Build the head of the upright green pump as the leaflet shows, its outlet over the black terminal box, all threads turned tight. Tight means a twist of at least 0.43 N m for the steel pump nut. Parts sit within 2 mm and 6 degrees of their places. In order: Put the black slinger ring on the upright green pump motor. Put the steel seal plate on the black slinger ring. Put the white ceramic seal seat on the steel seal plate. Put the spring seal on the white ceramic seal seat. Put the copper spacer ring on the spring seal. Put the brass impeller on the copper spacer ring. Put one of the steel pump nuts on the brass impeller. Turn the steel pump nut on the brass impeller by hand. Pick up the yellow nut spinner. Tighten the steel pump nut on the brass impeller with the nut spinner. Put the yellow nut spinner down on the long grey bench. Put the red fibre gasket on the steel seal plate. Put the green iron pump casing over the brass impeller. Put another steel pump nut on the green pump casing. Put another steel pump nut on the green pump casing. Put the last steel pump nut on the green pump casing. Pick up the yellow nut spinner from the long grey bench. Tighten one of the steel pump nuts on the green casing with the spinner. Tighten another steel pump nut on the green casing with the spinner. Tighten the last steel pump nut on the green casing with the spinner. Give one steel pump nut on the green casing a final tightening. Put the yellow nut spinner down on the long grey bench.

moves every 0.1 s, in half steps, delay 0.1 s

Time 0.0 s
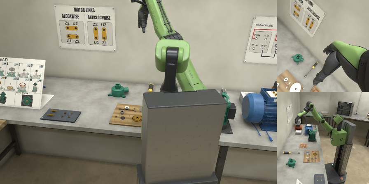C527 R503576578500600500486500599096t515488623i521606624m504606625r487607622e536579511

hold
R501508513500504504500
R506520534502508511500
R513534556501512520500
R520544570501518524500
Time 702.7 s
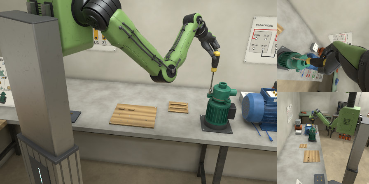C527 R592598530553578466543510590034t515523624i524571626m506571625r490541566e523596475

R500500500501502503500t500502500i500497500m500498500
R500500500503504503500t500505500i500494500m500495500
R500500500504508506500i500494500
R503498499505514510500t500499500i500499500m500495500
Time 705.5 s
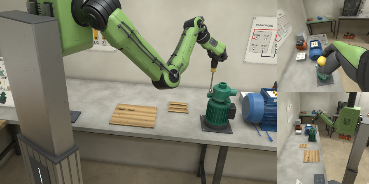C527 R592598528521582552586510450027t514524624i524565625m507567624r490543556e525596464

R508494512447454527500m500502500
R506494511442434523500t501500500i500504500m500502500r500499504
R504496512440416516500r500499505
R500498511445404505500m500501501r500499505
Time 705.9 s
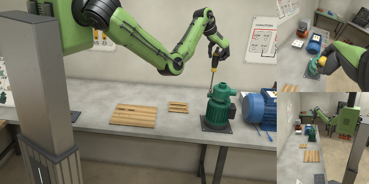C527 R593598530495598522596511474033t514521624i524569625m507570624r490542557e530587477

R498498510450400496500m500501501r500499505
R494500510454398487500r500499505
R490502509455400477500
R487504506457402466500
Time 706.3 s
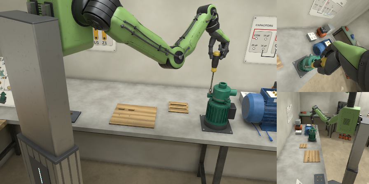C527 R593598530496598479591512539034t515522624i524571625m507571625r490541564e531584483

R486504503460408459500
R487504501468426460500
R489504500479448466500
R494502500488472480500
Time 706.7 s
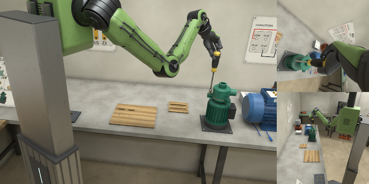C527 R592598530541584464553510584034t515522624i524571625m507571625r490540566e525593477

hold
hold
R501500503500500500500
hold
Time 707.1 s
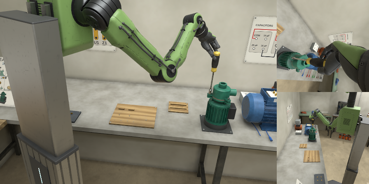C527 R592598530552578466543510590034t515522624i524571625m507571625r490540566e523596475

hold
R498500499502502501500t500504500i499496500m500496500
R500500500501504503500i499495500m500495500
R502500501502508507500t500504500i500495500m500495500
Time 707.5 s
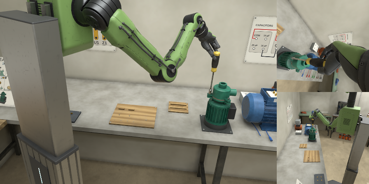C527 R592598530552578466544509590033t515523624i524570625m507570625r490540566e523596475

R504498501504514512500i500499500m500499500
R504498500510528519500t501511498i500496499m499496498r500500498
R506498500516542525500t502519495i499493498m499493497r500500497
R511498498526560532500t502520494i499491497m499491496
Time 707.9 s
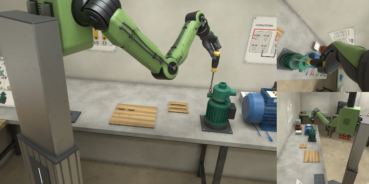C527 R592598530541584464552510585029t515524625i524568626m506568625r490540565e525593478

R511498498532576534500t502520494i499490497m500490497r500500497
R511498494537586531500r500500497
R509498493538590523500
R505500491541590516500r500501497
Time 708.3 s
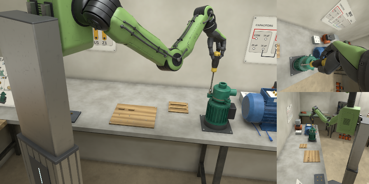C527 R593598530503596473585511551026t515526624i524567625m506567624r490541561e530585482

R501500492542590508500
R499502491545588500500
R497502490549586495500t502520494i498492498m500491498r500501498
R492504493557578485500
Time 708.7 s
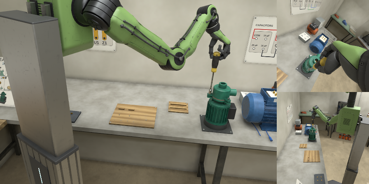C527 R593598529490599507599511493026t515526624i524566625m506567624r490542558e531585479

R490506492563568475500
R490508492561548470500r500501499
R491508495551526472500
R496506500531510482500
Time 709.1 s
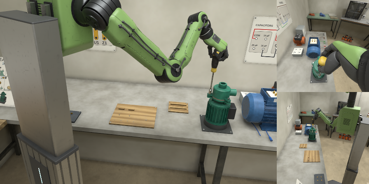C527 R593598528516587547587509452025t514526624i524565625m506567625r490543557e527595467

hold
hold
hold
R499502504499500504500t503515496i499494498m500493498
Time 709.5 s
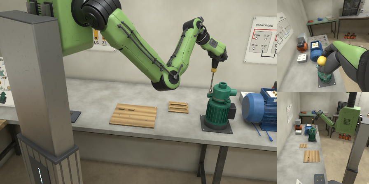C527 R593598528525579556586509449026t514526624i524565625m507567625r490543556e524598460

R499502504493498506500t501505499i500498500m500497500
R502502507485494511500t500499500i500501500m500501500
R505500508474488518500t500498500i500502500m500502500
R508498512457474524500t500498500i500503500m500503500
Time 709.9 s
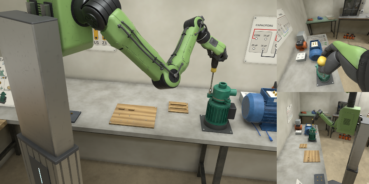C527 R592598528519584550586510450029t514524624i524566625m507568625r490543556e526595467

R508496514447454527500
R506494513442432523500
R505496510441414514500i500502500r500499502
R501496509445404505500r500499505
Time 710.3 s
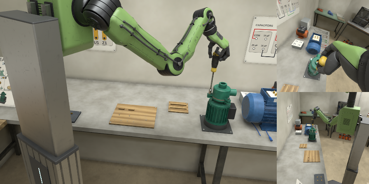C527 R593598530492598516598511482032t514522624i524569625m507571625r490543556e531585479

R498498510450400496500i500502500r500499505
R494500510454400487500r500499505
R490502509455400478500r500499505
R487504506457402466500r500499504
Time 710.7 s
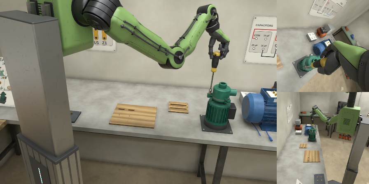C527 R593598530497598479591512539034t514522624i524571625m507571625r490542562e531584482

R485504505460408459500
R487504501468426460500r500499501
R489502500479448466500t501500500
R494502500488472480500
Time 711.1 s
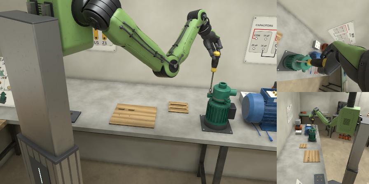C527 R592598530541584464553510584034t514522624i524571625m507571625r490541566e525593478

hold
hold
R501500503500500500500
hold
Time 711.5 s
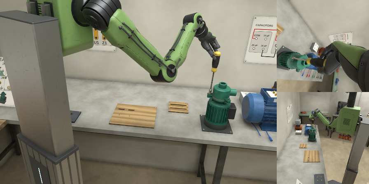C527 R592598530552578466543510590034t515522624i524571625m507571625r490540566e523596475

hold
R498500499502502501500t500502500i500497500m500498500
R500500500501504503500t500505500i500495500m500496500
R502500501502508507500i500495500
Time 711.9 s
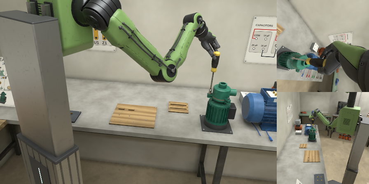C527 R592598530552578466544510590033t515522624i524571625m507570625r490540566e523596475

R504498501505514510500t500504500i500495500m500496500
R504498500510526519500t500499500i499500500m500496501
R506498500516542525500t500501500i500499500m499500501
R511498500526560533500t501510498i499495499m499498499r500500499
